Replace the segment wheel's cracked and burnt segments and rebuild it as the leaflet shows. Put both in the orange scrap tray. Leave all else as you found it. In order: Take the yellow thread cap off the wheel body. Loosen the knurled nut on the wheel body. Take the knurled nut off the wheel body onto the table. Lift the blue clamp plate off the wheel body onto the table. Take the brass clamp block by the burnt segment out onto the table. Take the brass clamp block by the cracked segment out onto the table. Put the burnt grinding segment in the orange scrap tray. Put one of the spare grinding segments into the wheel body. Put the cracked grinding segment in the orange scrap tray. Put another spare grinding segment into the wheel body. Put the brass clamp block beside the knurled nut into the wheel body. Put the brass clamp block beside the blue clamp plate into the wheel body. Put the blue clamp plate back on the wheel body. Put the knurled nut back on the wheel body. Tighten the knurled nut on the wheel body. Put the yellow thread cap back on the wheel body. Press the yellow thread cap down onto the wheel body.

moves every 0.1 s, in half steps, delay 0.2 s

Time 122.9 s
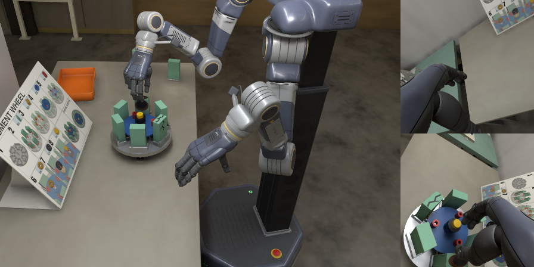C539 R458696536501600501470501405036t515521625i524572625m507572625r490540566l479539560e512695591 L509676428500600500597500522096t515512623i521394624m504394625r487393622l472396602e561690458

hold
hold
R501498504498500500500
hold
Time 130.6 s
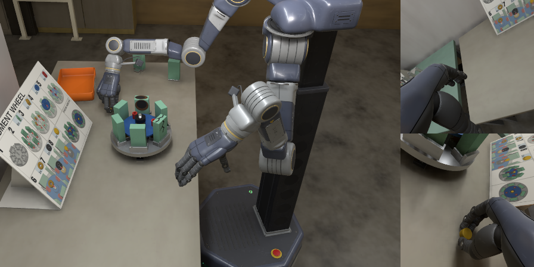C539 R423741578500600501479501402014t515535624i523561625m506565625r490543556l478542551e501690601 L509676428500600500597500522096t515512623i521394624m504394625r487393622l472396602e561690458

Rt500499500i500501500m500501500
Rt500498500i500502500m500502500
Rt500497500i500503500m500504500
Rt500495500i500504500m500505500
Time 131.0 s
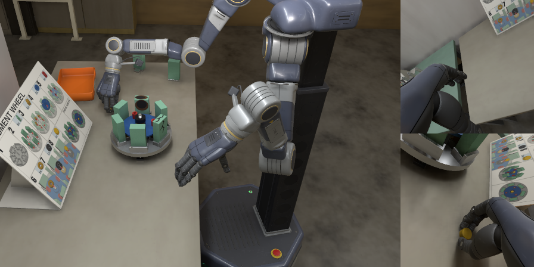C539 R423741578500600501479501402015t515534624i524562625m506566625r490543556l478542551e501690601 L509676428500600500597500522096t515512623i521394624m504394625r487393622l472396602e561690458

Rt500483500i500514500m500514500r500499502l500498504
Rt500480500i500517500m500515500r500498506l500499503
Rt500481500i500516500m501514500r500499504l501498506
Rt500494500i500511500l500500503
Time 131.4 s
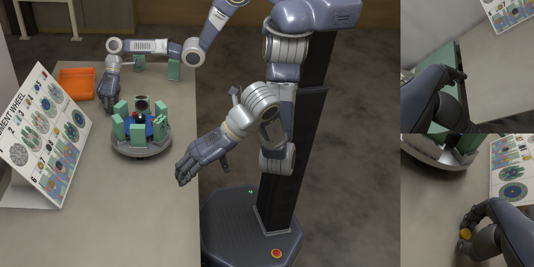C539 R423741578500600501479501402027t515528624i523568625m506572625r490543557l478541551e501690601 L509676428500600500597500522096t515512623i521394624m504394625r487393622l472396602e561690458

Rt500502500r500500502l500500503
Rl500500502
R502496500i500499501m500501501r500500502
R502478500i500497501m500500501r500500502
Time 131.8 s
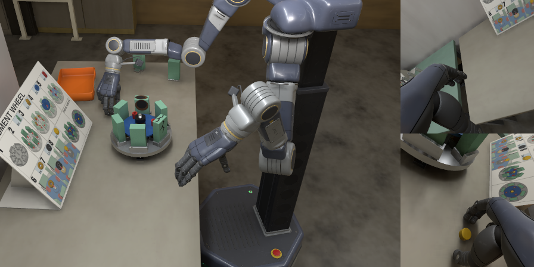C539 R423741578500600501479501402057t515513624i523584625m507585624r490541561l478540557e501690601 L509676428500600500597500522096t515512623i521394624m504394625r487393622l472396602e561690458

R502454500i500493501m500496501r500500502l501500501
R505428495500504500500i500494500m500493500r500500502
R509408488500512500500m500493500
R517406477500522500500r500499501l500499501
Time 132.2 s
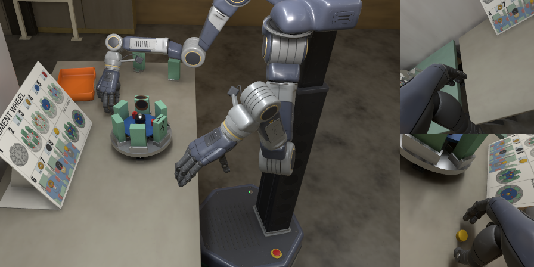C539 R423736578500600501479501402052t515516624i523582626m507584626r490541564l478540558e501690601 L508676428500600500597500522096t515512623i521394624m504394625r487393622l472396602e561690458

R528412463500534500500i500499500
R535420450500546500500r500499501
R541430441498554500500
R547442434498562498500
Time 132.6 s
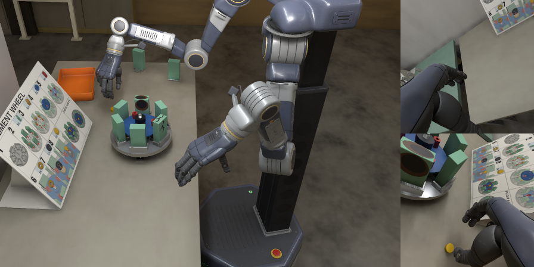C539 R427716573499600501463501407047t515516624i523578626m507578625r490540566l479539560e504692599 L509676428500600500597500522096t515512623i521394624m504394625r487393622l472396602e561690458

R550450429500566498500
R550458427500568500500
R550466427498570500500
R550472427498570500500
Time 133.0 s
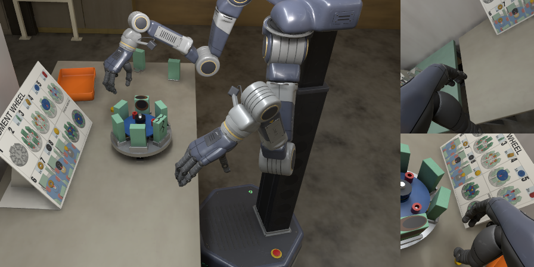C539 R436702558500600501425501433047t515516624i523577626m507577625r490540566l479539560e514695594 L509676428500600500597500522096t515512623i521394624m504394625r487393622l472396602e561690458

R550476427500568500500
R550484429500568500500
R547496434500566500500
R535514450500550500500
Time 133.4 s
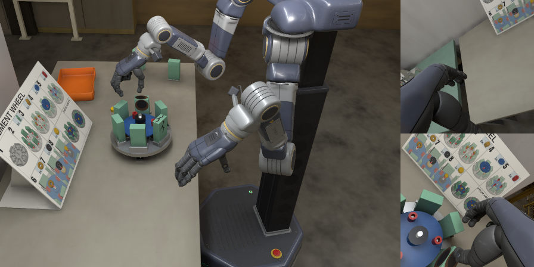C539 R448696541500600500402500480047t515516624i523577626m507577625r490540566l479539560e515695588 L509676428500600500597500522096t515512623i521394624m504394625r487393622l472396602e561690458

R523528470500532500500
R513522488500516500500
hold
hold
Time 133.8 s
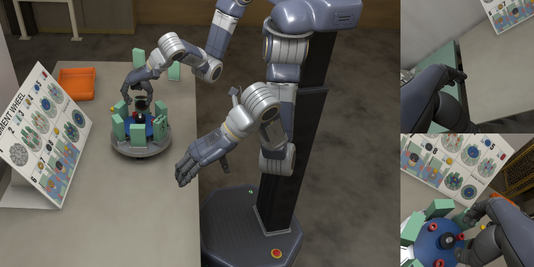C539 R456698529500600501402500519047t515516624i523577626m507577625r490540566l479539560e513693580 L509676428500600500597500522096t515512623i521394624m504394625r487393622l472396602e561690458

hold
R500518500498500500500
R498538500
R500548502
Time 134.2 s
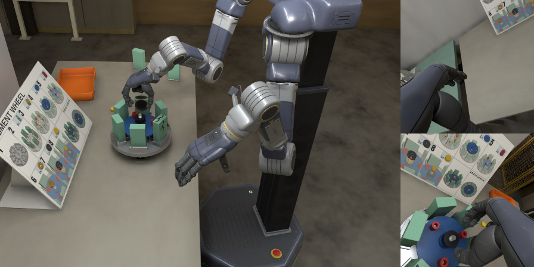C539 R456700529500600501402500521047t515516624i523577626m507577625r490540566l479539560e514693579 L509676428500600500597500522096t515512623i521394624m504394625r487393622l472396602e561690458

R502548502
R502540502
R502526502
R502512502
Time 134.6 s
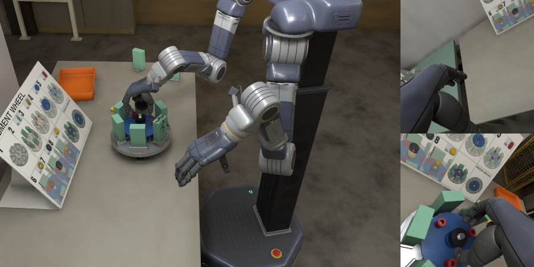C539 R456709529501600500402501521047t515516624i523577626m507577625r490540566l479539560e518695583 L509676428500600500597500522096t515512623i521394624m504394625r487393622l472396602e561690458

R502504502
R502500502
hold
Rt500504501i500496500m500495500
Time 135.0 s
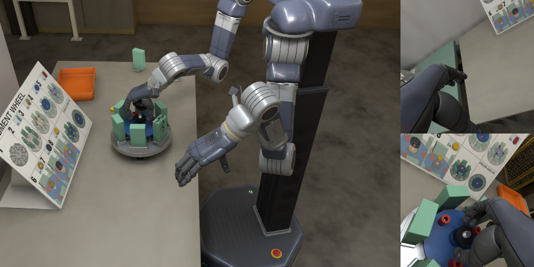C539 R456713529500600500402500521047t515516624i523577626m507577625r490540566l479539560e519696584 L509676428500600500597500522096t515512623i521394624m504394625r487393622l472396602e561690458

Ri500495500
Rt500504500i500495500m500495500
Rt500505500i500495500m500495500
Rt500505500i500494500m500495500
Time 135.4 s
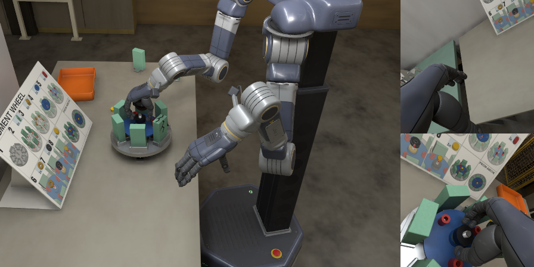C539 R456713529500600500402500521039t515519625i523573626m507573625r490540566l479539560e519696584 L509676428500600500597500522096t515512623i521394624m504394625r487393622l472396602e561690458

Rt500504500i500494500m500497500
Rt500505499i500497499m500496499
Rt501519495i499492497m499491496r500500498l500501498
Rt503530490i498486495m499485494r500500497l501500497
Rt503533488i498484495m499484493r500500497l501500497
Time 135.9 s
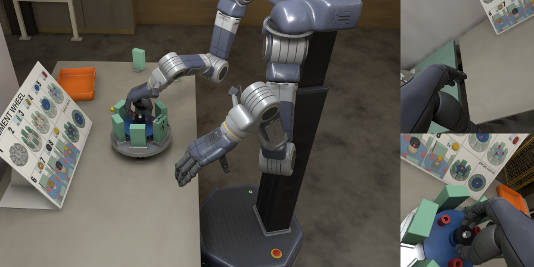C539 R456713529500600500402500521032t515522625i524569626m507570626r490540566l479539560e519696584 L509676428500600500597500522096t515512623i521394624m504394625r487393622l472396602e561690458

R502498502500498500500t503533488i498483495m500483494r500500497l501501497
R502498502500492500500r500500497l501500498
R502498502500486502500r500500497l500500498
R502498502500478502500r500500497l500500498
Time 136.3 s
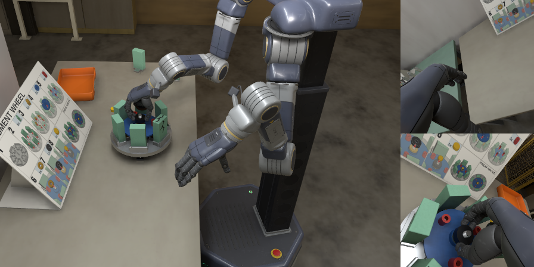C539 R456713529501600500402501519029t515525624i524568625m506569625r490540562l479540556e519696584 L509676428500600500597500522096t515512623i521394624m504394625r487393622l472396602e561690458

R502498502498472500500
R500498502498466500500m499483493r500501497l500501498
R502498502500460500500
R502498502500454500500
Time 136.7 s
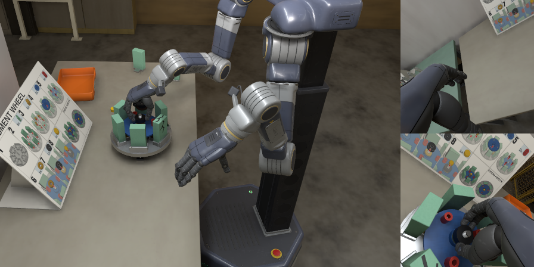C539 R456713529500600500400500501029t515524624i524568625m506569625r491540559l479540553e521697587 L509676428500600500597500522096t515512623i521394624m504394625r487393622l472396602e561690458

R502498502500450500500i497483495r499501499l500501499
R502498502500444500500
R502498502498436500500
R502498502498422500500r500502499
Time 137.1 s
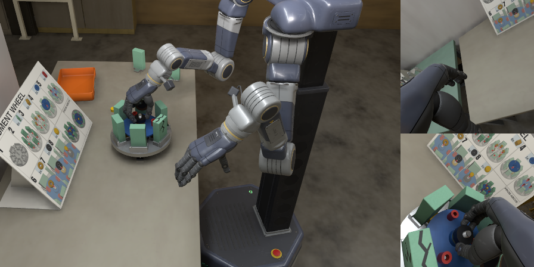C539 R456713529501600500406501465029t516524624i524568625m505569625r490541557l478541552e525698591 L509676428500600500597500522096t515512623i521394624m504394625r487393622l472396602e561690458

R502500502500408500500
R502500502500404500500
R502500502500402500500
R502500500498402500500
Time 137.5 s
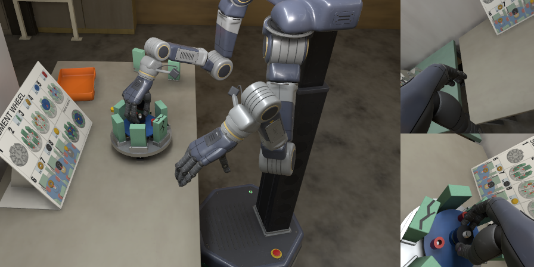C539 R456713529501600501445501417029t516524624i523568625m505568625r490543556l478542551e523698593 L509676428500600500597500522096t515512623i521394624m504394625r487393622l472396602e561690458

R502500500498402500500
R502500500500402500500
R502500500500402500500
R502500500500402500500
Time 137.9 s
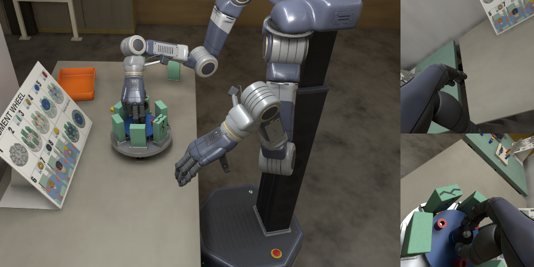C539 R456713529500600500516500401029t516524624i523568625m505568625r490543556l478542551e509694591 L509676428500600500597500522096t515512623i521394624m504394625r487393622l472396602e561690458

R502500500500402500500t500533488m500485494
R502500500502402500500
R502500500502404500500e433436467
R502498498500408500500e432426481
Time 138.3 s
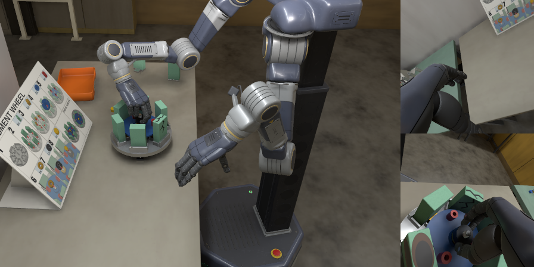C539 R456713529500600500579500439029t517524624i523568625m505568625r490543556l478542551e492684587 L509676428500600500597500522096t515512623i521394624m504394625r487393622l472396602e561690458

R502498498500414500500e433418488
R502500500502440500500e455440488
R502500500502476500500
hold
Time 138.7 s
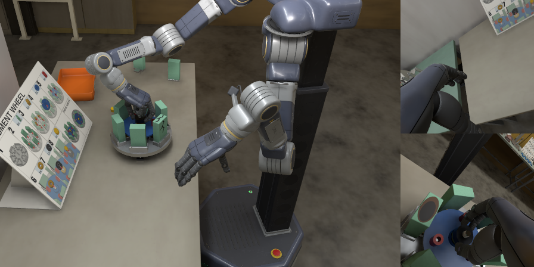C539 R456713529500600500600500500029t517525624i524568625m505568625r490543556l478542551e478668583 L508676428500600500597500522096t515512623i521394624m504394625r487393622l472396602e561690459

hold
R502498500500502500500t499530489i498484495m500486494
R502498500500504500500t499514497i499493498m500493498e495492503
R502498500502506500500t500499500i500501500m500501500e492490507
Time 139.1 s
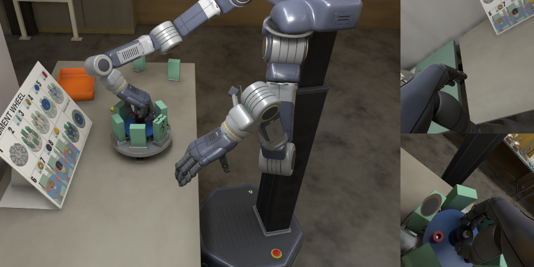C539 R456713529500600500600500505029t516524624i524568625m505568625r490543556l478542551e476665582 L509676428500600500597500522096t515512623i521394624m504394625r487393622l472396602e561690458

R502498500502512500500t501498500i500502500m500501500e496496509
R502498500502532502500t501497500i500502500m500502500
R502500502502556502500t500497500i500503500m500503500
R501500504500580500500t499493500i500506500m500506500r500499502l500499502
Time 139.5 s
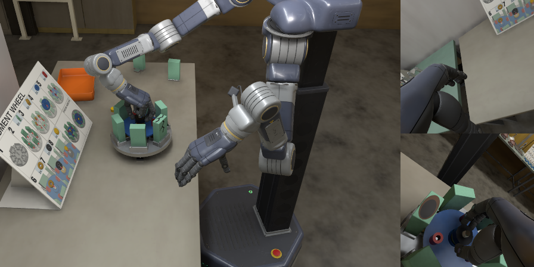C539 R456713529500600500600500496034t516522624i524571626m505570626r490543556l478542551e475665584 L509676428500600500597500522096t515512623i521394624m504394625r487393622l472396602e561690458

R503500505500598500500t499495500i500505500r500498506l500499503
R503498503500606500500t499498500i500502500m501503500r500499505l500499503e558564562
R502498502500606500500l501497503
R502500500500604500500r500500502l501498503
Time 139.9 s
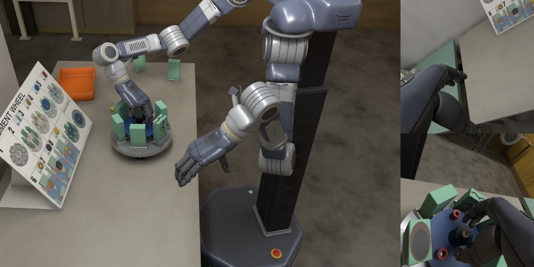C539 R456713529500600501577501436045t516516624i524577626m505576626r490541560l478541554e482675595 L509676428500600500597500522096t515512623i521394624m504394625r487393622l472396602e561690458

R502500500500604500500r500500502l501499503e593562514
R502498502500606500500r500500502
R503500503500606500500r500500502
R503500503500606500500r500500502l500500501
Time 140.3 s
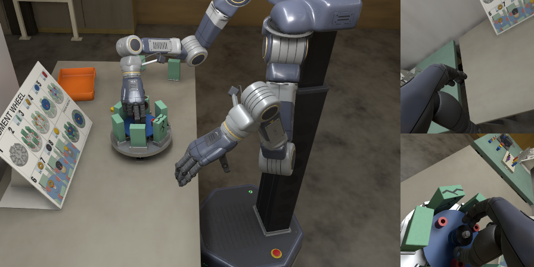C539 R456713529501600501507501400045t515517625i524576626m506576626r490541563l479538557e500689602 L509676428500600500597500522096t515512623i521394624m504394625r487393622l472396602e561690458

R502500500502604500500l500500501
R502500500502604500500r500499501
R502500500502606500500r500499501l500501501
R502500500502606500500
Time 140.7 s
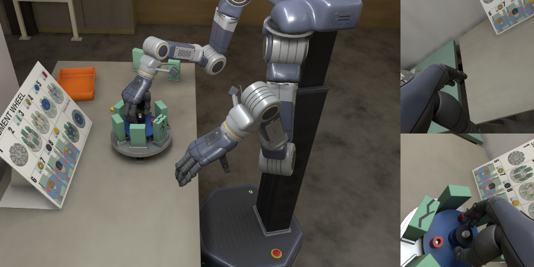C539 R456713529501600500432501427045t515517625i524576626m506576626r490541565l479538559e517696600 L509676428500600500597500522096t515512623i521394624m504394625r487393622l472396602e561690458

R502502500502604502500
R502502500504604501500
R502500500502600500500
R502498498502574500500
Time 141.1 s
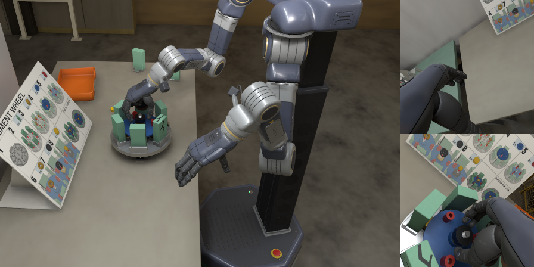C539 R456713529501600498400501499045t515517625i524576626m506576626r490540566l479539560e517696594 L509676428500600500597500522096t515512623i521394624m504394625r487393622l472396602e561690458

R504498499502546498500
R503498503502534498500
R503498503502530500500
R502498502500530500500
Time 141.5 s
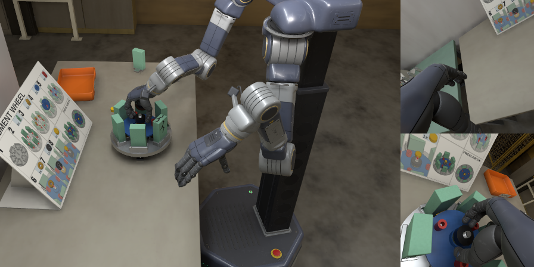C539 R456713529500600499412501548045t515517625i524576626m506576626r490540566l479539560e508692584 L509676428500600500597500522096t515512623i521394624m504394625r487393622l472396602e561690458

R500498500500530500500e511494459
R500500500500526500500e535500450
R503500503500514498500
R503500505
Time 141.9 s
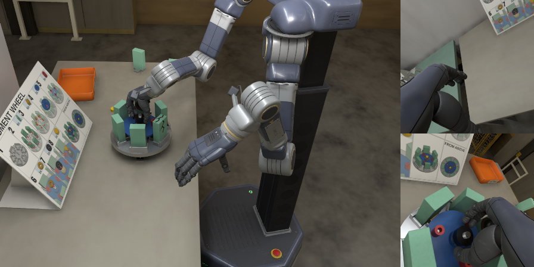C539 R456713528500600499426500567045t515517625i524576626m506576626r490540566l479539560e507690577 L509676428500600500597500522096t515512623i521394624m504394625r487393622l472396602e561690458

hold
R502500502
Rt500505500i500494500m500494500
hold
